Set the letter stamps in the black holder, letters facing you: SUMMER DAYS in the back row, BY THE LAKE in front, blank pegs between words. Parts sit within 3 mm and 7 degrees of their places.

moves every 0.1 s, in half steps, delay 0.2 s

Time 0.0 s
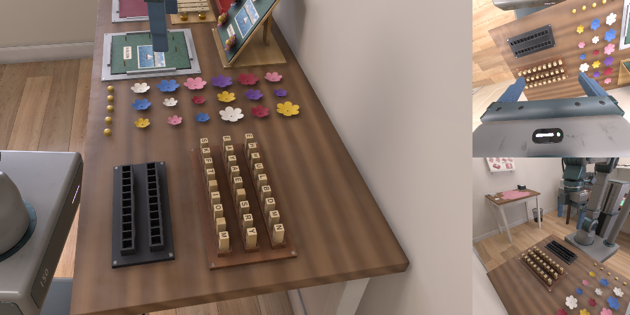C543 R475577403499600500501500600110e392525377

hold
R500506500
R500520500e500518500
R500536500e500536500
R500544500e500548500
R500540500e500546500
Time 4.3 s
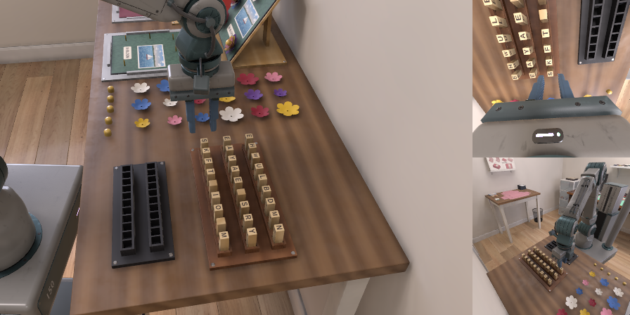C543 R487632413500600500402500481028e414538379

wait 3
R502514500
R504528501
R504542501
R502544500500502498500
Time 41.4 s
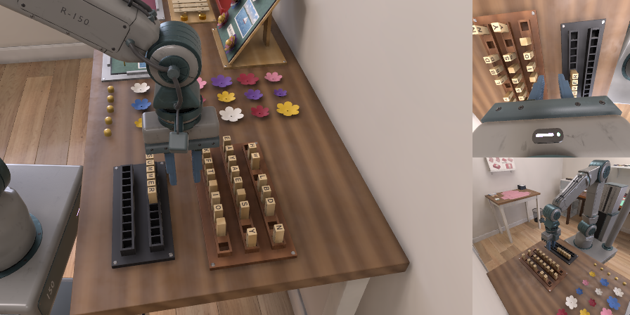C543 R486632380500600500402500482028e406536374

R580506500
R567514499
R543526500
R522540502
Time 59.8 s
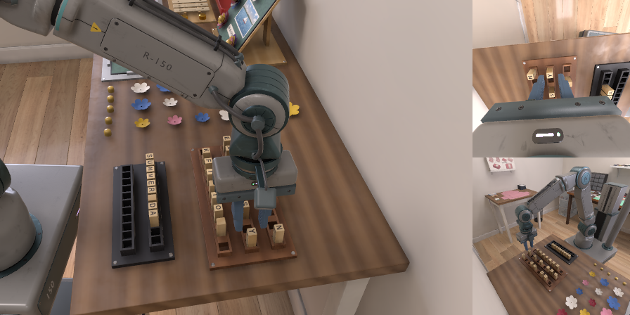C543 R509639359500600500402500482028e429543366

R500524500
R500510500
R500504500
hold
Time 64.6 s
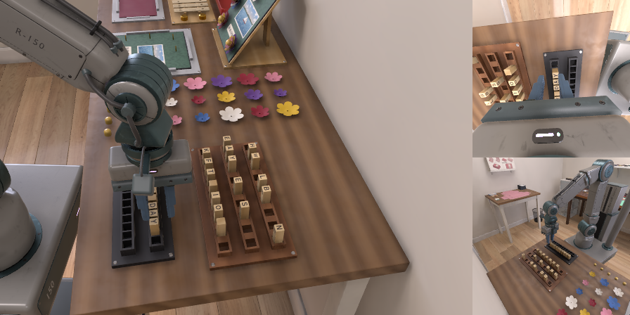C543 R477633365500600499402500482028e398535374

R587500524
R587502524
R581504523
R571508521
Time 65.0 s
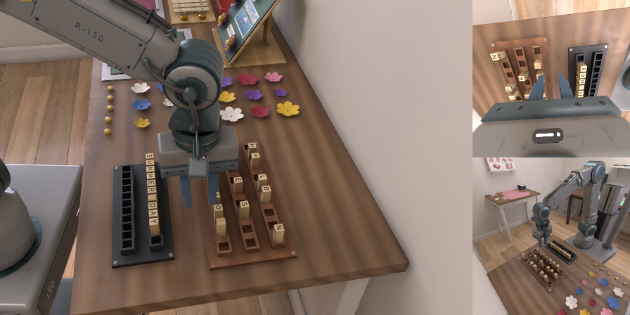C543 R492632369500600499402500482028e414538371

R552518517
R531534510
R512544502
R502546500
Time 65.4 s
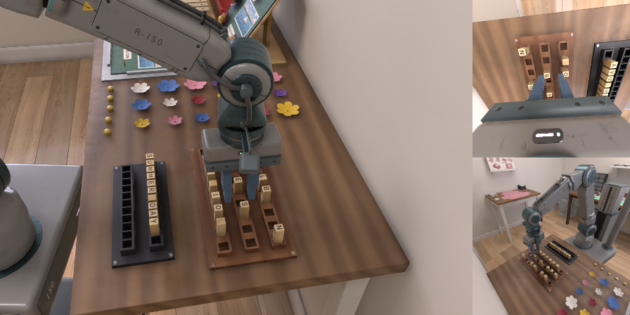C543 R506636373500600499402500482028e426541370

R500536500
R500524500
R500512500
hold
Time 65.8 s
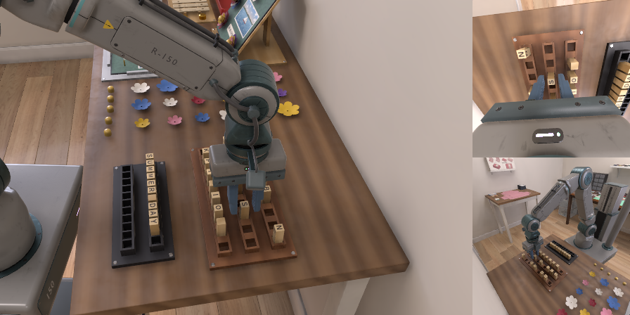C543 R506643373500600500402500482028e429543370

R500500500
hold
hold
R500500500500500500472
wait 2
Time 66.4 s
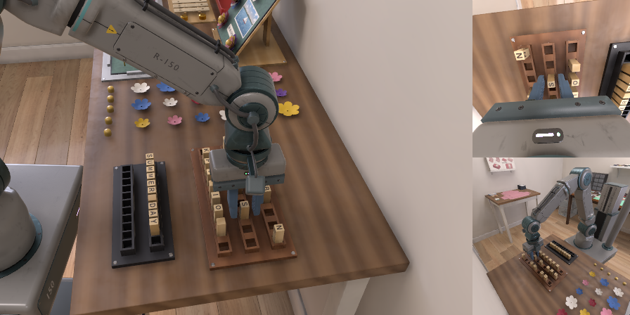C543 R506644373500600499402500482028e429543370

hold
R500492500
R500480500
R498462500
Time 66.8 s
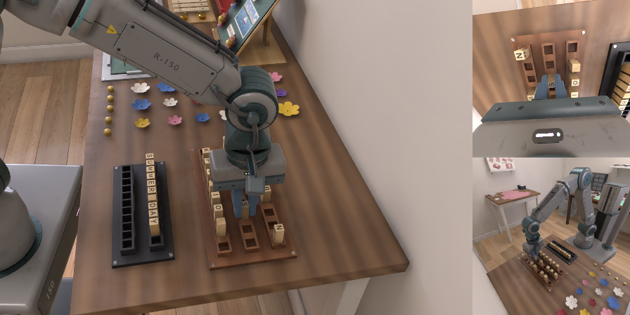C543 R506644373500600499402500482013e429543370

R496444499
R485438493
R466442485
R442458476
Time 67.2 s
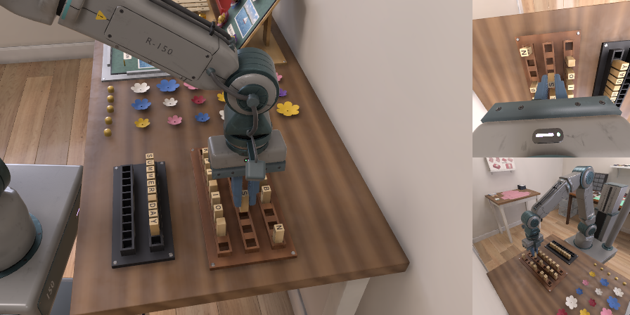C543 R504633372500600499402500482013e424541370

R419474467
R404486460
R399494457
R404500458
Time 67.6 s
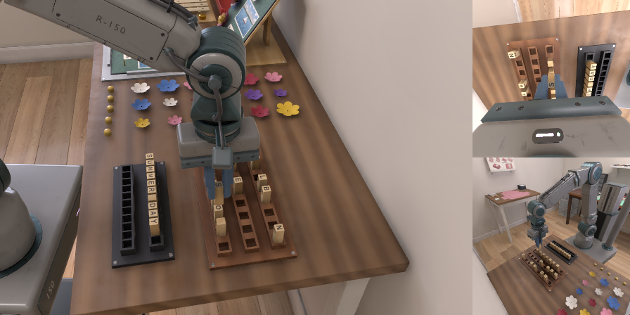C543 R490628367501600500402500482013e408536372

R411508464
R432516472
R458528483
R484540491
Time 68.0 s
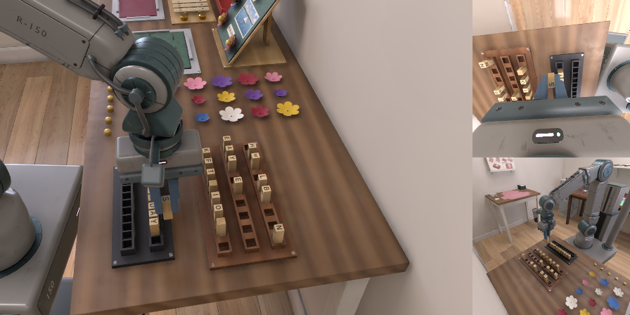C543 R473629359501600500402501482013e393535375

R495548497
R500544500
R500538500
R500528500
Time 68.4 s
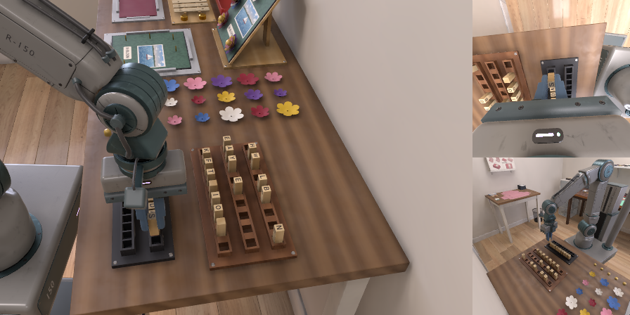C543 R470638358500600500402500482013e396535374

R500526500
R500520500
R500516500
R500510500
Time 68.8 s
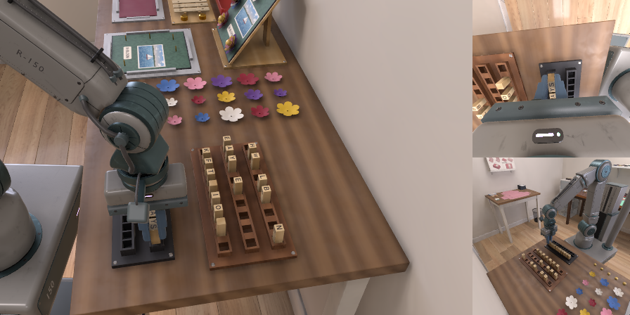C543 R470643358500600500402500482013e399535373

hold
hold
R500502500500500500515
hold
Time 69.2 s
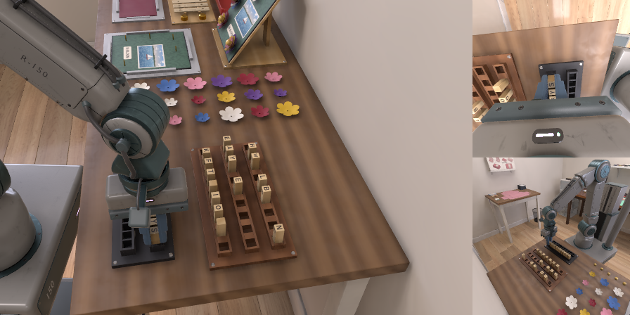C543 R470644358500600500402500482013e399535373

hold
hold
R500496500
R500478500
R502460500
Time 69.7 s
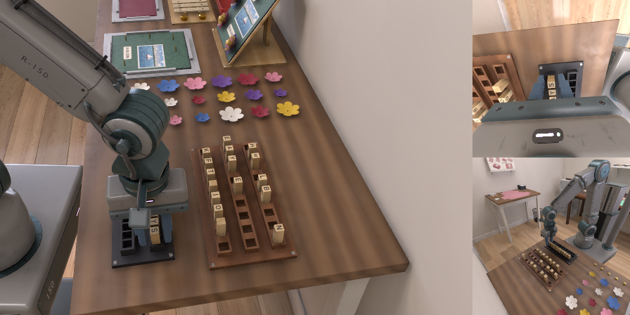C543 R470644358500600500402500482028e399535373

R511448506
R528448514
R553462529
R574478539
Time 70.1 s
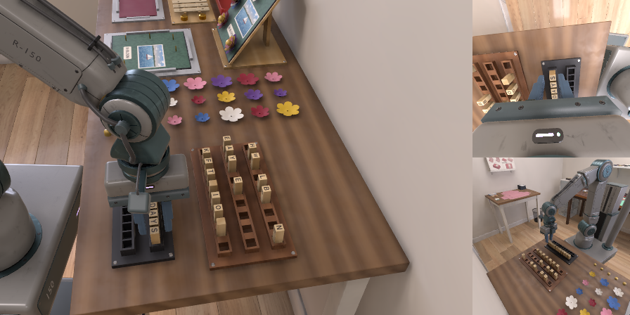C543 R473635360500600500402500482028e396535374

R587492546
R587498546
R587500546
R587500546
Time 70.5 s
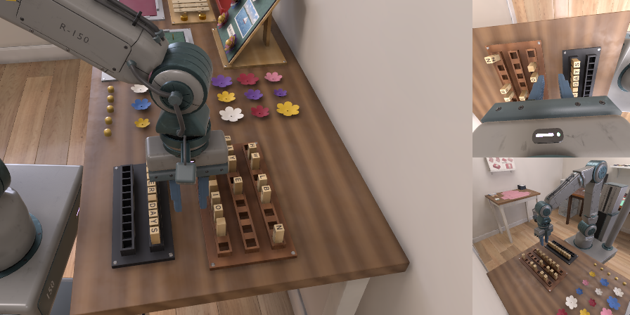C543 R489632368500600499402500482028e409537372

R589500546
R587502546
R577506542e570526496
R563512533
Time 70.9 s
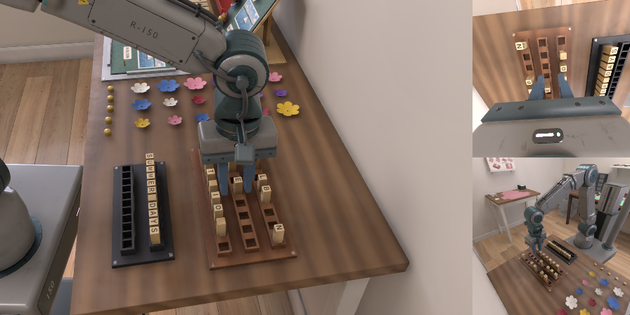C543 R507632377499600499402499482028e425541371

R541526520
R520540510
R505546503
R500544500
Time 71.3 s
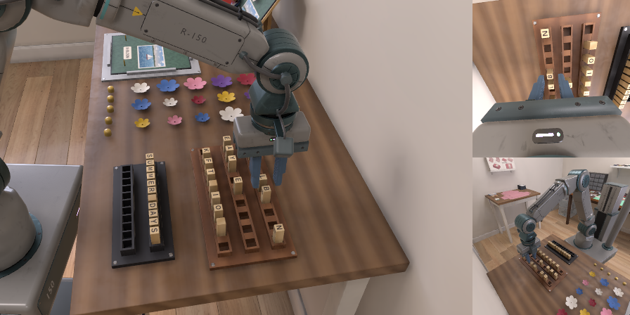C543 R516637382500600499402499482028e435546371

R500532500
R500518500
hold
hold
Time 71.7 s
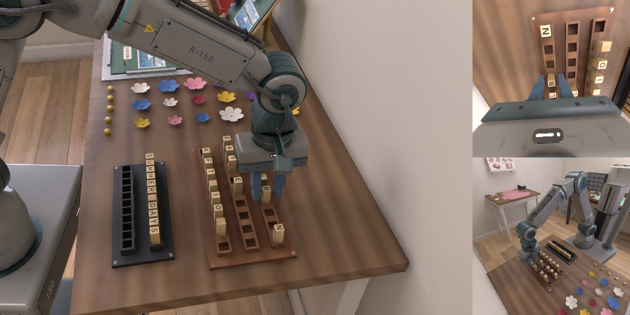C543 R516644382500600499402500482028e438547371

hold
R500500500500500500472
hold
hold
hold
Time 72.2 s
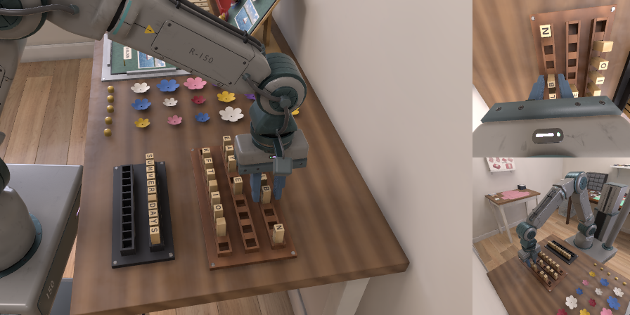C543 R516644382500600499402500482013e438547371

R500492500
R500480500
R498462500
R496444499
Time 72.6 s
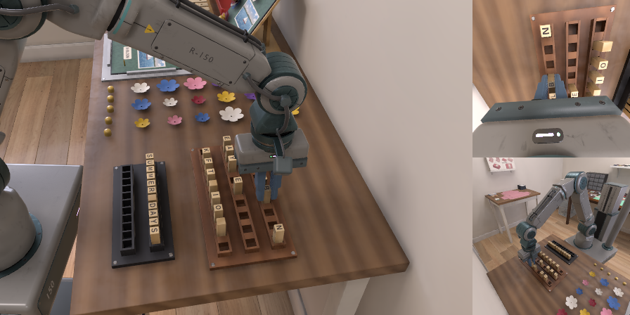C543 R516643382500600499402500482013e437547371

R483438505
R461442510
R431458519
R405472524
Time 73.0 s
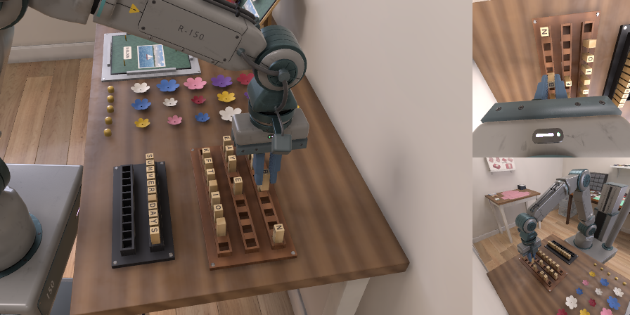C543 R511630383500600499402500482013e430543371

R388486528
R382496529
R382500529
R384500530
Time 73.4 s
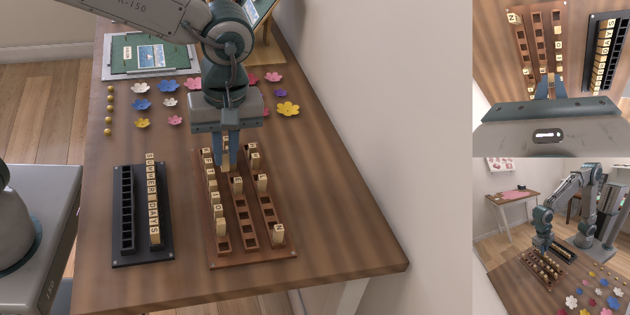C543 R492628389501600499402500482013e411537375

R384500530
R384500530
R388502528
R397506526
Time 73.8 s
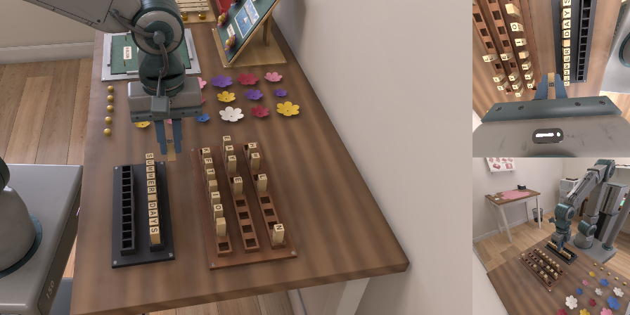C543 R465628396501600499402501482013e388535377

R420516521
R453530511
R480540506
R496542501
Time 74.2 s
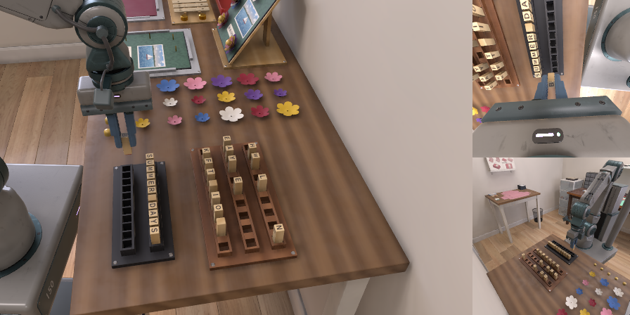C543 R452631399500600499402500482013e374537378

R500536500
R500526500
R500514500
R500506500
